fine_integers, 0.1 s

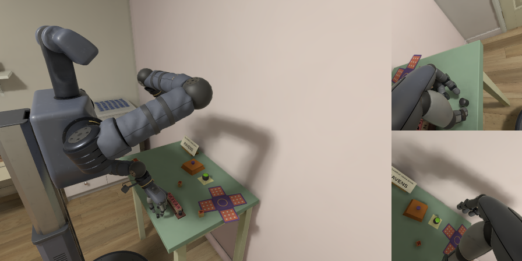R 438 56 417, 0 0 -100, 100 0 0, 96, tips 15 -12 123, 21 106 124, 4 106 125, -13 107 122, -28 104 102. L 278 -104 32, 0 0 -100, -50 87 0, 16, tips 15 -26 124, 15 -68 126, 6 -44 74, -10 -40 66, -21 -39 59. Base. Camera 42 -777 795, 49 75 -44, 84 -54 2
43750,5642,41668,-22215,-22212,4,9600,1494,-1203,12307,2111,10564,12424,395,10632,12533,-1254,10667,12163,-2815,10435,10223,27830,-10445,3151,8106,-30342,-20,1560,1488,-2562,12433,1526,-6834,12589,620,-4411,7370,-977,-3999,6622,-2115,-3935,5912,0,0,0

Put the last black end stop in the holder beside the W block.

43751,5640,41664,-22216,-22213,2,9600,1492,-1200,12307,2112,10562,12425,393,10631,12533,-1256,10666,12164,-2816,10434,10224,27864,-10348,2041,8112,-30343,-20,796,1488,-3062,12433,1525,-6134,12589,592,-4429,7407,-982,-3998,6624,-2171,-3942,5836,7,0,-6
